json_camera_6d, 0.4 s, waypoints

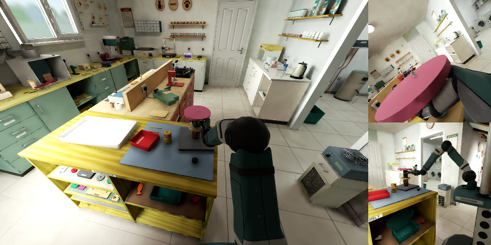R 81 -25 884, -66 -27 70, 74 -40 54, 62, tips 15 8 124, 21 85 125, 4 86 125. Base. Head 0 36. Camera 1537, 0 -81 -59
{"arm": {"position": [0.081, -0.025, 0.884], "rotation": [-0.129, -0.877, -0.463, 0.742, -0.395, 0.542], "gripper": 0.062, "thumb": [0.015, 0.008, 0.124], "index": [0.021, 0.085, 0.125], "middle": [0.004, 0.086, 0.125]}, "base": [0.000, 0.000, 0.000], "head": [-0.005, 0.626]}

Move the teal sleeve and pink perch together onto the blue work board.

{"arm": {"position": [0.077, -0.027, 0.887], "rotation": [-0.129, -0.877, -0.463, 0.743, -0.395, 0.541], "gripper": 0.048, "thumb": [0.015, 0.015, 0.124], "index": [0.021, 0.077, 0.125], "middle": [0.004, 0.078, 0.125]}, "base": [0.000, 0.000, 0.000], "head": [-0.005, 0.627]}
